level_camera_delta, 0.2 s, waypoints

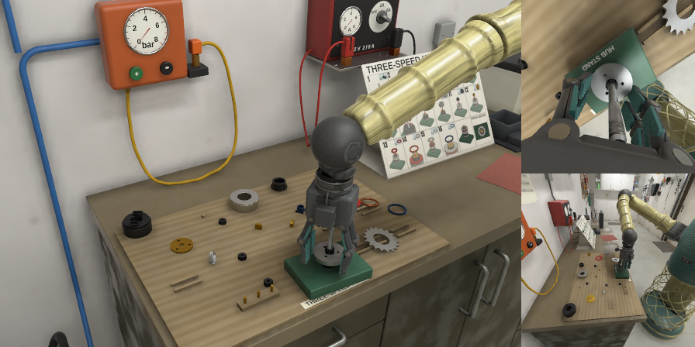R 127 583 700, 0 100 0, 92 0 -40, 61. Camera 654, 0 51 86, 100 -1 0

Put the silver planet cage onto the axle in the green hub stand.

R500501500500500500513
